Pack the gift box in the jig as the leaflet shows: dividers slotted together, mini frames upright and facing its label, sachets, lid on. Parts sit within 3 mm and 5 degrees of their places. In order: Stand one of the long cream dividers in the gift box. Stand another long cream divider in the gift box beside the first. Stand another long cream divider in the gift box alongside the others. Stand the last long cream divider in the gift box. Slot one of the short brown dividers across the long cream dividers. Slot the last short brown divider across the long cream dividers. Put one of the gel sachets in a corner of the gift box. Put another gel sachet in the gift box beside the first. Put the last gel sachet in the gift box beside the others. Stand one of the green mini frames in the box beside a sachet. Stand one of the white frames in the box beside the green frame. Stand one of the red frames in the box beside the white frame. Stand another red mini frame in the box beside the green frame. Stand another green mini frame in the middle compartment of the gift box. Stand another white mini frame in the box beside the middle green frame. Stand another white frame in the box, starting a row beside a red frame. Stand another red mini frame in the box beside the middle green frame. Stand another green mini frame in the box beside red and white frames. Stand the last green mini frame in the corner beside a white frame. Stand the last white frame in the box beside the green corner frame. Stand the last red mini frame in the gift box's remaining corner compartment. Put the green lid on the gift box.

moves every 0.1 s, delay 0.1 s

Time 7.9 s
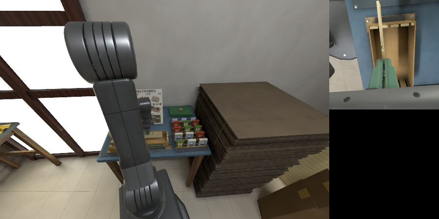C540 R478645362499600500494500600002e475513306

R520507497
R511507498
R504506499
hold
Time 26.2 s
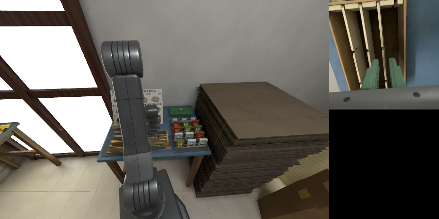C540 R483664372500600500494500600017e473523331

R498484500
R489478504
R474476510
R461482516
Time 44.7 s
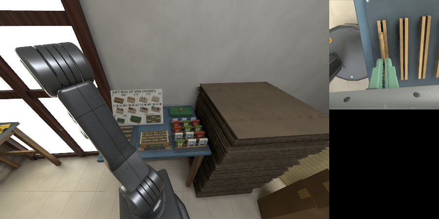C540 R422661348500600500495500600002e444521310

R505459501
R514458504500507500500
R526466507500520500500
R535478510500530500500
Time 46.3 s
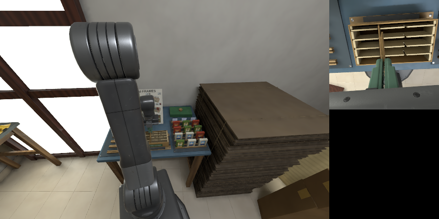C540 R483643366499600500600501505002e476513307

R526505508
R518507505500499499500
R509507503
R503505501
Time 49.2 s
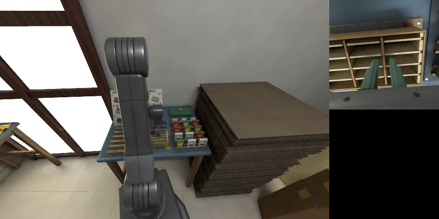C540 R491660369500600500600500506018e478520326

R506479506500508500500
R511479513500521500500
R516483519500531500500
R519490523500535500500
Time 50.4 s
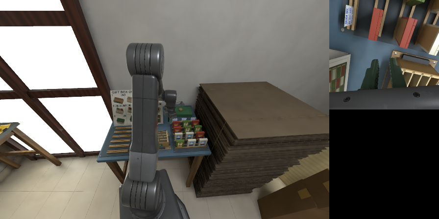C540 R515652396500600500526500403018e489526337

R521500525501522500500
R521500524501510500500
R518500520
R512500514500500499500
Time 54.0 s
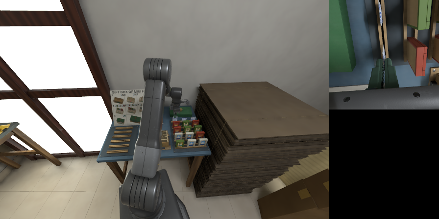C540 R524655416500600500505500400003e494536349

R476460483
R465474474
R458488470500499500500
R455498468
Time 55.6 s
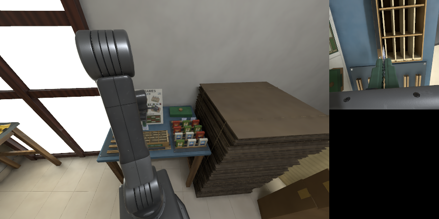C540 R468643378500600500506500400003e470516315

hold
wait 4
R500500500
R500501500
hold
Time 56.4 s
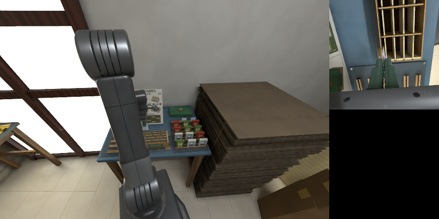C540 R467643378500600500506500400003e470516315

hold
hold
R500508500
R500517500
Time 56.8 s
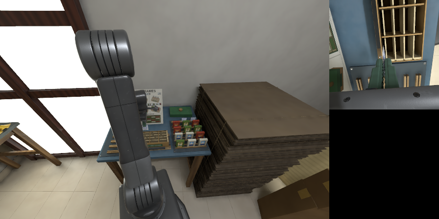C540 R467644378500600500506500400003e470517317

R500520500
R500520499
R501523499
R501526499
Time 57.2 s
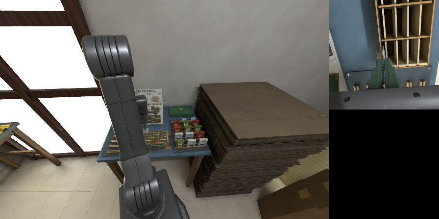C540 R468654378500600500506500400003e467520324

R500521499
R500513499
R500505499
hold
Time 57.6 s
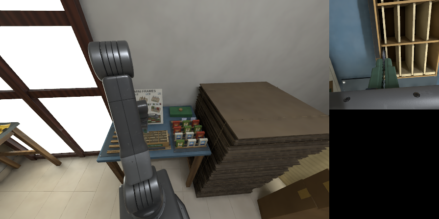C540 R468661378500600500506500400003e466523330

hold
R500500499500499500515
hold
hold
hold
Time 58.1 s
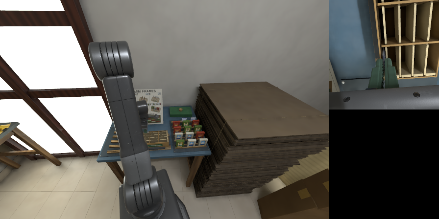C540 R468661378500600500507500400003e465523330

hold
hold
R501497499
R503488500
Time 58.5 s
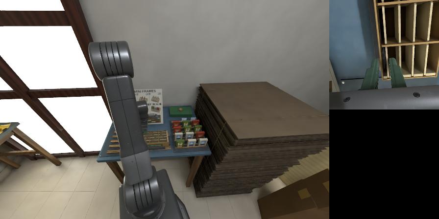C540 R468661378500600500507500400018e466523330

R507478503
R521475510
R536478518
R546487524
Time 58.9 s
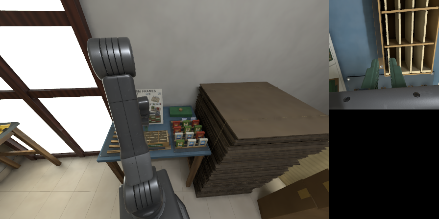C540 R474652382500600500507500400018e472520325

R549495526500501500500
R550498525
R550499525
R549499526
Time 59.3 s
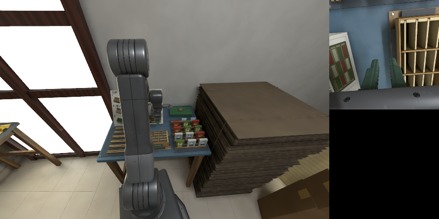C540 R495649392499600500506500400018e481523333

R549499526
R549499525
R550499525
R550499525
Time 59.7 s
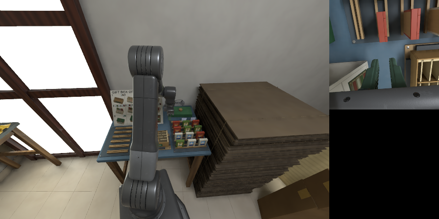C540 R517649404499600499506500400018e492529341

R549501525
R546508524
R542517521
R529526515
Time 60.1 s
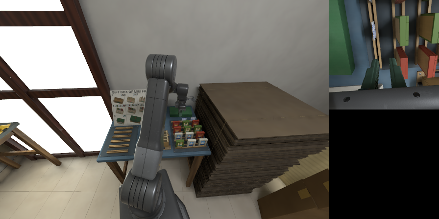C540 R538652414499600499506499400018e503539351

R515530508
R505524502
R501515499
R499507498
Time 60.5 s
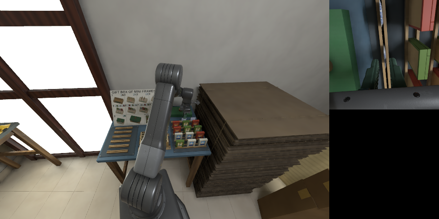C540 R545663417500600499506499400018e507546356

hold
hold
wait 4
R499498499
hold
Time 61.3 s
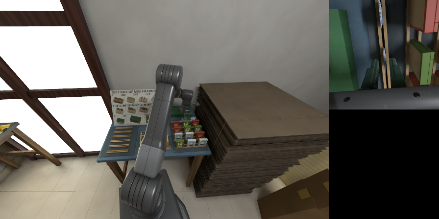C540 R544665417500600500506500400018e507546357

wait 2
R500499498500500500482
hold
R499499499
hold
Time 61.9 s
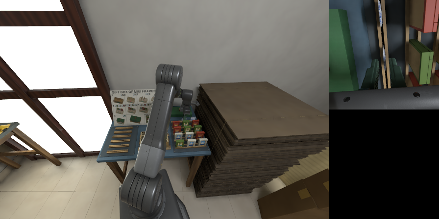C540 R545664417500600500506500400018e507546357

hold
hold
R500494499
R500484499
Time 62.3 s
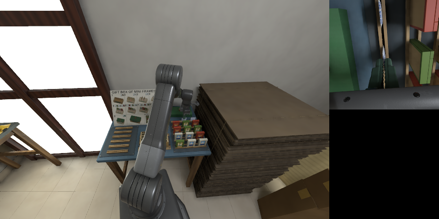C540 R544664417500600500506500400003e506546356

R499471498
R498459498
R492454494
R481458487
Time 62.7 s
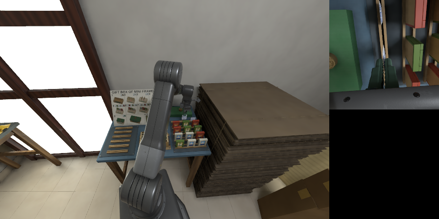C540 R544650417500600500506500400003e504538349

R470470480
R462485475
R457496472
R456500471
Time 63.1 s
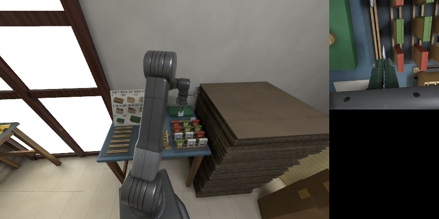C540 R530640409500600500506500400003e495528339

R456501471
R456502471
R456502471
R456501471
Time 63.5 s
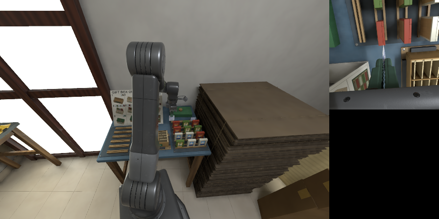C540 R511641397500600500506500400003e486522329

R457501472
R457502472
R461502474
R467501478
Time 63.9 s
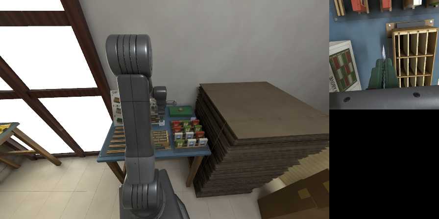C540 R492642385500600500506500400003e478517320

R476501484
R484501489
R491500493
hold
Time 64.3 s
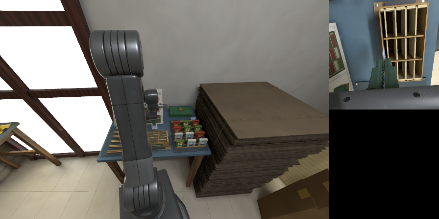C540 R483643379500600500506500400003e475516317

hold
hold
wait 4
R500500500
hold
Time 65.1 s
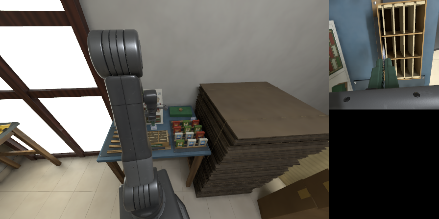C540 R482643379500600500506500400003e475516317

hold
hold
R500508499
R501517499
R500521499
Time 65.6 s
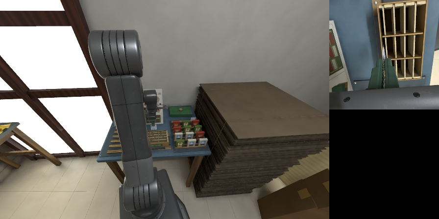C540 R482645379500600500506500400003e475517320

R500521499
R500523499
R500525499
R500521499
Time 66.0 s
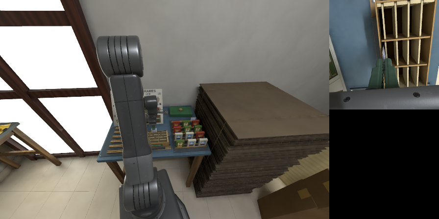C540 R483655379500600499506499400003e474521328

R500513499
R500506499
hold
hold
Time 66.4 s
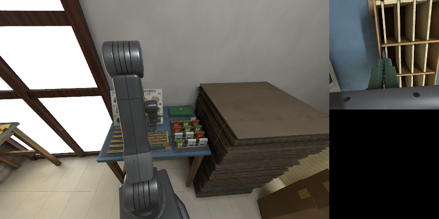C540 R483661379500600500506500400003e473523332

hold
R500499499500499500515
hold
hold
hold
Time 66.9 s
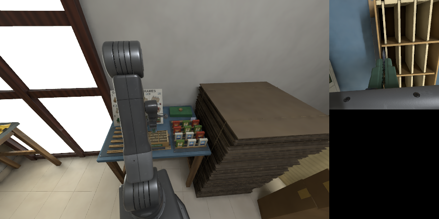C540 R483661379500600500507500400003e473523332

hold
hold
R501494499
R503484500
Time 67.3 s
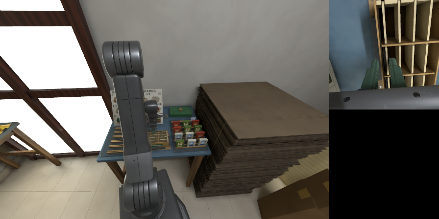C540 R483660379500600499507499400018e473523331

R512477505
R526476512
R538481519
R544490522
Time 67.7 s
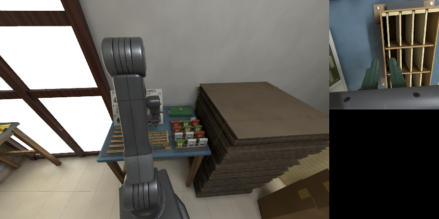C540 R491651383500600500507500400018e479520327

R547496523
R547499523
R547499523
R547499523501501499500
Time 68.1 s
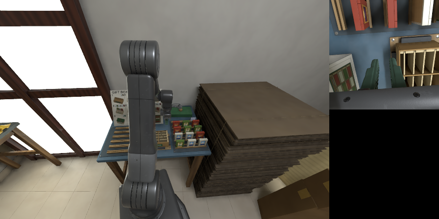C540 R511650393499600499507499400018e489525334

R547499522
R547499522
R547499523500500500500
R546499523
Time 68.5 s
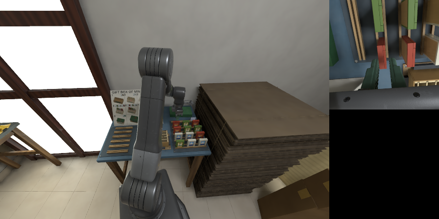C540 R532650403500600500506500400018e499531342

R546499522
R546499522
R545505522
R542515520
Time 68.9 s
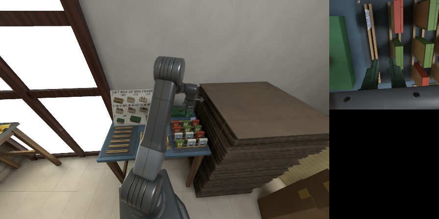C540 R552650413499600500506500400018e510541350

R532524515
R518528508
R507525503
R502518500
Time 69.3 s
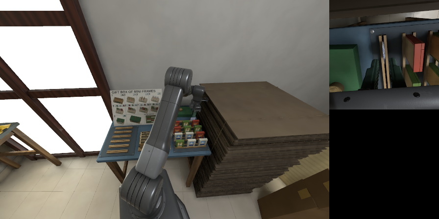C540 R564661418499600499506500400018e517552357

R500510499
R499503499
hold
R499499499
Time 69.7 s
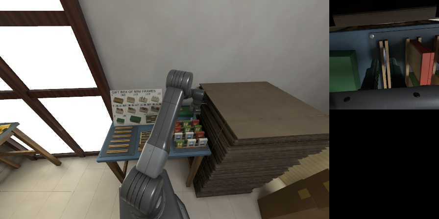C540 R564665419500600500506500400018e518553358

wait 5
R499498498
hold
hold
hold
R499499499500500500482
hold
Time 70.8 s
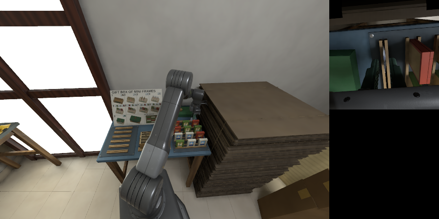C540 R564664418500600500506500400018e518553358

hold
R500499499
hold
hold
R499493499
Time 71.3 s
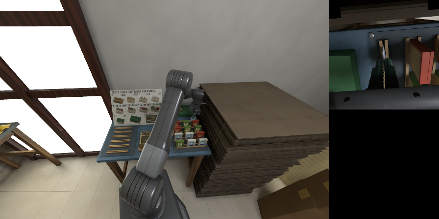C540 R564664418500600500506500400003e518553358

R499483499
R499469498
R498457498
R490453493
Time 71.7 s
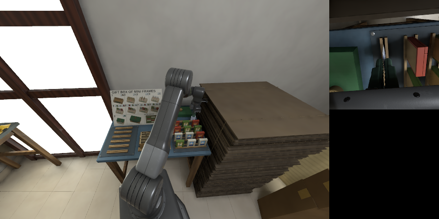C540 R564655418500600500506500400003e515547354

R478459486
R466472479
R458487475
R454497472
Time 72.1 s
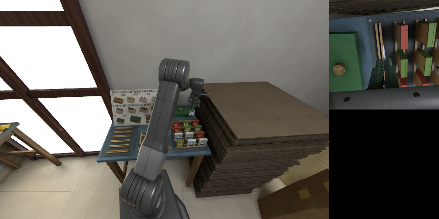C540 R553640412500600500506500400003e506535344

R453501471
R454502471
R454502471
R454501472
